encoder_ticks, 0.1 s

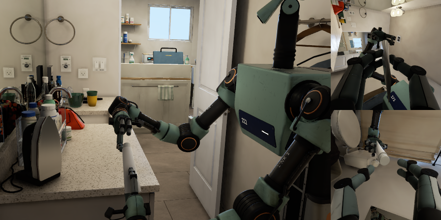R joints 28 20 93 -84 95 111, 536 -128 208, 4 97 -26, -15 26 95, 48, tips 0 -33 145, 12 32 146, -12 32 146. L joints 23 -4 56 -62 94 -100, 526 -2 138, -1 -85 53, 2 53 85, 6, tips 0 12 145, 12 -11 146, -12 -10 147. Torso joints 749. Camera 653 908 551, -23 -95 -22, -97 23 4
2363,2277,3101,1092,3125,3308,48,0,-33,145,12,32,146,-12,32,146,2306,1997,2688,1337,3118,912,6,0,12,145,12,-11,146,-12,-10,147,749

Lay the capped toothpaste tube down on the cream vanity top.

2356,2258,3077,1126,3098,3191,48,0,-33,145,12,32,146,-12,33,146,2291,1997,2742,1395,3114,895,0,0,-18,126,12,18,129,-12,15,134,749
